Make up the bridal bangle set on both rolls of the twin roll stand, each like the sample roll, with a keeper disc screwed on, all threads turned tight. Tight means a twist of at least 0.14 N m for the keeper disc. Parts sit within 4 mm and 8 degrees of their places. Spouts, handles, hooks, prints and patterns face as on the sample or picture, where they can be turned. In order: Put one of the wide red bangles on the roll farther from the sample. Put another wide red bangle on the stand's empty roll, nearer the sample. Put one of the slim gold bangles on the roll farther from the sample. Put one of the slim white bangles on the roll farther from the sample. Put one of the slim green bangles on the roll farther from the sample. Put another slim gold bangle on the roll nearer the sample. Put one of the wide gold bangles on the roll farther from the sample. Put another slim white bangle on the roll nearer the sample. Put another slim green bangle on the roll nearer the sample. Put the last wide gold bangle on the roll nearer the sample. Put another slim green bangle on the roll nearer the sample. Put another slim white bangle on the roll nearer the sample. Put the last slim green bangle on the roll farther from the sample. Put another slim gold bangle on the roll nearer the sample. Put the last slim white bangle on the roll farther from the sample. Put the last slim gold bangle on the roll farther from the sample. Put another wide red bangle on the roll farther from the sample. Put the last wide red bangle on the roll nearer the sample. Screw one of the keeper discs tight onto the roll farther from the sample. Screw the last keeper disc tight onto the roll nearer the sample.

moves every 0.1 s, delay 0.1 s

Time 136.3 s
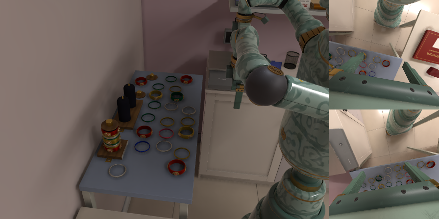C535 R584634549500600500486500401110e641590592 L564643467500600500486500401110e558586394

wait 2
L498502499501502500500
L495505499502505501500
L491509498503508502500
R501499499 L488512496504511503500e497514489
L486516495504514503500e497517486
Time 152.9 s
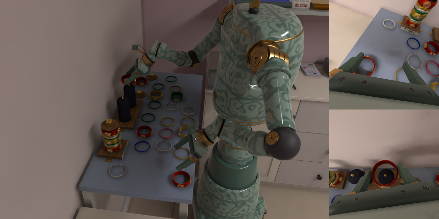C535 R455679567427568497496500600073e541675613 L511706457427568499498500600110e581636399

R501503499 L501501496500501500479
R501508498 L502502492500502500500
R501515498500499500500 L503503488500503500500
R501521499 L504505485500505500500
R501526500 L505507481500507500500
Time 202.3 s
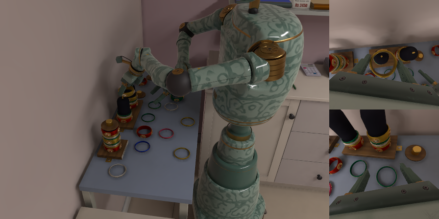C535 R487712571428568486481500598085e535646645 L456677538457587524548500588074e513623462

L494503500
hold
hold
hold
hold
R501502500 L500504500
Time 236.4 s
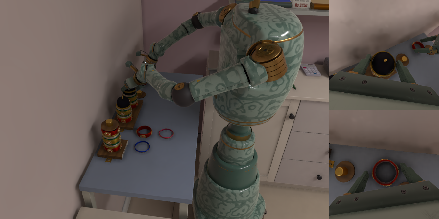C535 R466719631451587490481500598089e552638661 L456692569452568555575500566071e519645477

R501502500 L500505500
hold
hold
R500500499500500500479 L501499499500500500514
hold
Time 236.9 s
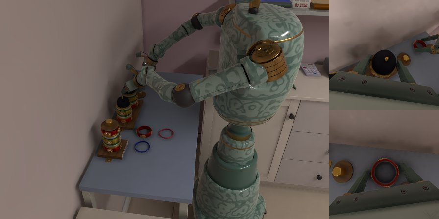C535 R466720631451587490481500598089e552639660 L456695569452568555575500566071e519646477

hold
L500500500
R501498500 L501500500
R500492499 L505498496
R500484497500500500490 L509497490
R500476492500501500500 L513496485
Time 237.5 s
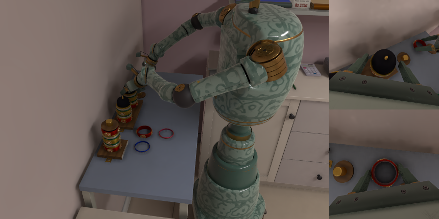C535 R466719631451587490481500598075e552638660 L457695568452568555575500566085e519646476

R498470486500502500500 L516496482
R497465478500504500500 L519495478
R496463471500505500500 L521495474500499500500
R495464466500506500500 L523496470e512508464
R495466463500506500500e480497490 L525497467500499500500
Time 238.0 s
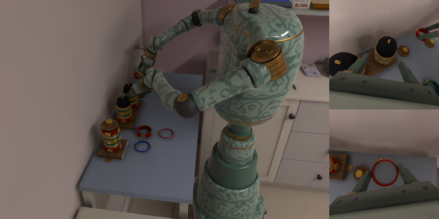C535 R464703622450587493486500599075e551634661 L465692558452568555575500566085e521648461

R495468461500506500500 L524498466500497500500
R494469461500506500500 L522500465500496500504
R494472460500507500500 L517506464500496500500
R495474458500507499500 L512512463500495500500
R494477456500507500500 L504518464500495499500
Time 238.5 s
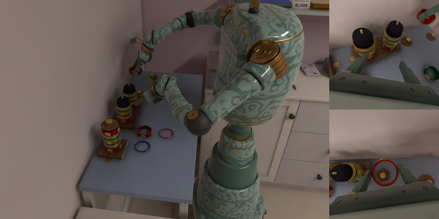C535 R461686601450586499498500600075e538634654 L476693539448568552571500570089e530652442

R494480455500506500500 L498523467500495499500
R494486453500506500500 L496525471500495500500
R494492454500505500500 L496524475499496500500
R495499460500504500500 L498520480499497500500
R496504468499503500500 L499516484500498500500
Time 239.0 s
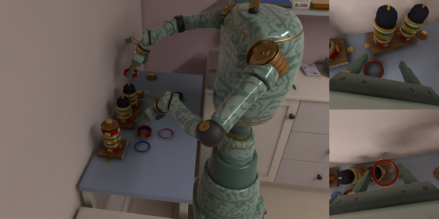C535 R457677577450587505510499600075e522635636 L476704522444568547565500576089e539655432

R497506479499502500500 L501512488
R499505487 L502508492500499500500
R500503493 L502504497
L501501499
hold
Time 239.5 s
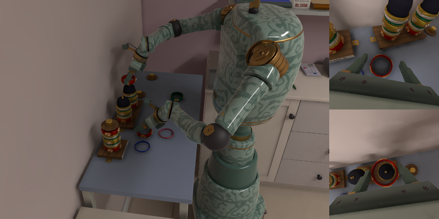C535 R455680566451587506513500599075e517636626 L476710517443568546563500578089e542656430

hold
R501503501 L500504500
R501507502 L500509500
R500513502 L500512500
R500517501500501500500 L500511500
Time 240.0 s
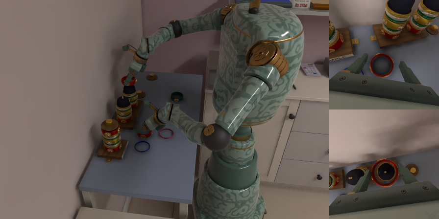C535 R455681566451587506513500599075e517637627 L476712516443568546563500578089e542657430

R500519500 L501510500
R501519500 L501508500
R501515500 L500506500
R501510500 L500505500
R500505500
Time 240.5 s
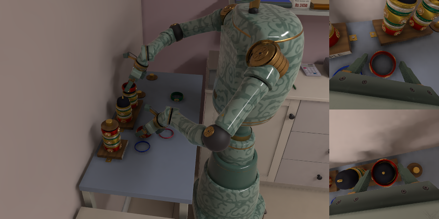C535 R455691567451587507514500599075e518642626 L475718516443568546563500578089e543659431

R500503500 L500501500
hold
hold
R501499500500500500514 L501500500500500500479
hold
